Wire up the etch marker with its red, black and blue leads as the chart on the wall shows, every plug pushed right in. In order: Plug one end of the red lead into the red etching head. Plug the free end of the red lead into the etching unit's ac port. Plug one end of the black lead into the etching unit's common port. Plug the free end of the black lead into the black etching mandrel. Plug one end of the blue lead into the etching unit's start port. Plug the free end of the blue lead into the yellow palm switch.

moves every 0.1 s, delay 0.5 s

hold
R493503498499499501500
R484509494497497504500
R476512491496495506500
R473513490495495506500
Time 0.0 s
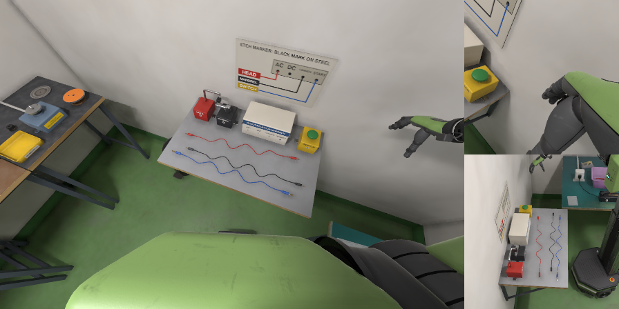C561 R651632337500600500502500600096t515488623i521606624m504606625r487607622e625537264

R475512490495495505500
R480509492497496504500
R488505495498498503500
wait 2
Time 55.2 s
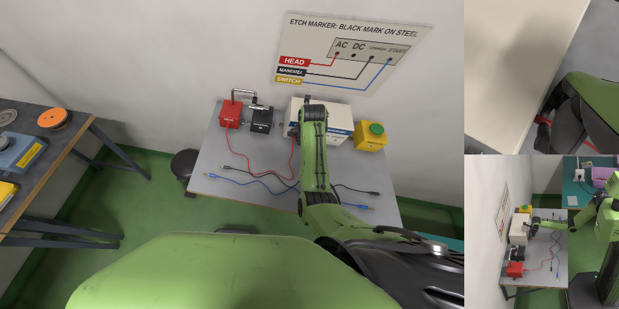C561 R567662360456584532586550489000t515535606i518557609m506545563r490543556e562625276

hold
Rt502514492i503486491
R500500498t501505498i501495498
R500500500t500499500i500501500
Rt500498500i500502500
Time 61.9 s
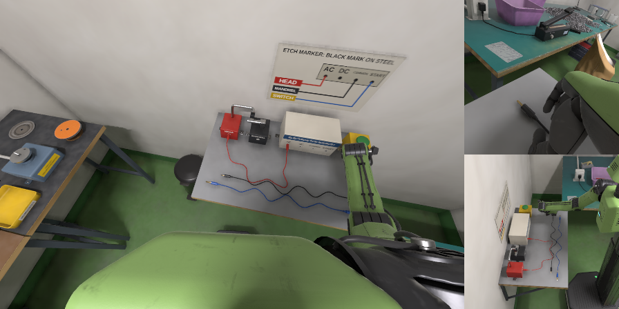C561 R632684304527596506520501402016t517525606i517569608m506544574r490540566e589620261

hold
hold
hold
R499499500
R498500500
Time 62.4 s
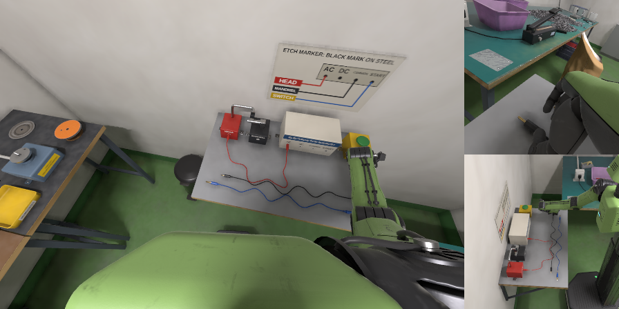C561 R637686300532595500509497400016t517525606i517569608m506544574r490540566e590618263

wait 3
R503511500501499501500
R505520499502499502500
R503518499502500501500
R501511499
R500506499501500500500
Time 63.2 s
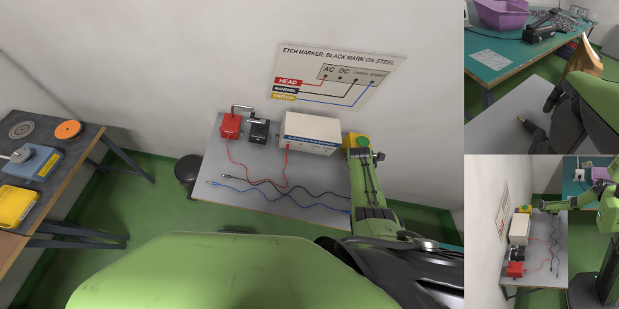C561 R637686300532595500509497400016t517525606i517569608m506544574r490540566e590618263

R500504499
hold
hold
R500500501
hold
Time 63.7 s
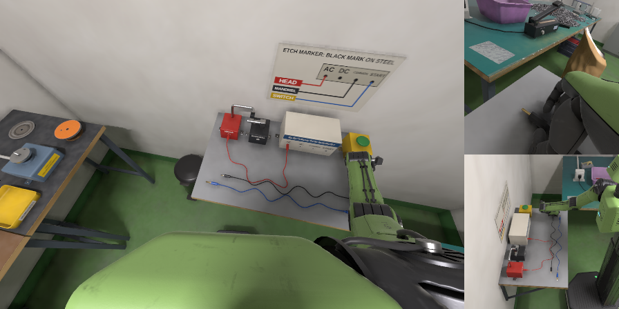C561 R638693299530595503509500400016t517525606i517569608m506544574r490540566e589618266

R500500500t501504500i501496500
Rt501505500i501495500
Ri501495500
Ri500495500
Ri500495500
Rt500501500i501495500
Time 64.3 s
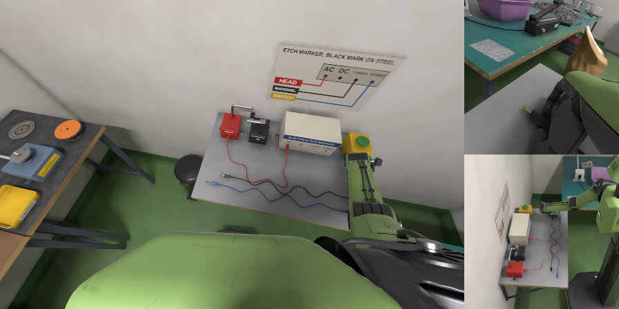C561 R638694299530595503509500400016t517525606i517569608m506544574r490540566e589618266

Rt500502500i501495500
Rt500504500i501495500
Rt500504500i500495500
Rt500501499i500498499
Rt501504497i501495496m500500498r500500498
